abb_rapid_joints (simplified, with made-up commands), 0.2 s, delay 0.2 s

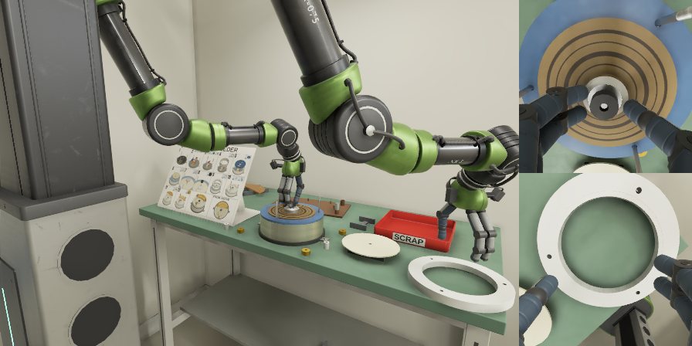R joints 38 20 68 40 -84 94, 530 -480 102, 0 0 -100, -71 -71 0, 93, tips 0 -56 145, 12 54 147, -12 55 146. L joints -27 18 72 -18 -57 -150, 582 -5 109, -5 0 -100, 100 -4 -5, 34, tips 0 26 145, 12 -25 147, -12 -25 147. Torso joints 826. Base. Camera -277 -501 409, 79 58 -20, 59 -81 -1
T_ROB_R: MoveAbsJ [37.8,19.5,68.4,40.0,-83.6,93.9], v10, fine, tool0;
T_ROB_R: g_MoveTo 92.9;
T_ROB_R: Set_thumb [0.0,-55.6,145.4];
T_ROB_R: Set_index [11.5,54.0,146.8];
T_ROB_R: Set_middle [-11.5,54.7,146.4];
T_ROB_L: MoveAbsJ [-26.8,17.8,72.4,-17.5,-56.9,-150.1], v10, fine, tool0;
T_ROB_L: g_MoveTo 34.0;
T_ROB_L: Set_thumb [0.0,26.0,145.3];
T_ROB_L: Set_index [11.5,-24.8,146.8];
T_ROB_L: Set_middle [-11.5,-25.3,147.1];
Set_torso [826.2];
Set_base [0.0,0.0,0.0];

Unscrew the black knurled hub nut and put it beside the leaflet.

T_ROB_R: MoveAbsJ [37.8,19.5,68.5,40.0,-83.6,94.0], v10, fine, tool0;
T_ROB_R: g_MoveTo 93.3;
T_ROB_R: Set_thumb [0.0,-55.5,145.5];
T_ROB_R: Set_index [11.5,54.4,146.7];
T_ROB_R: Set_middle [-11.5,55.2,146.9];
T_ROB_L: MoveAbsJ [-26.7,17.7,72.6,-17.8,-56.6,-149.4], v10, fine, tool0;
T_ROB_L: g_MoveTo 22.9;
T_ROB_L: Set_thumb [0.0,21.0,145.3];
T_ROB_L: Set_index [11.5,-19.8,146.8];
T_ROB_L: Set_middle [-11.5,-18.3,147.0];
Set_base [0.2,-0.2,0.0];
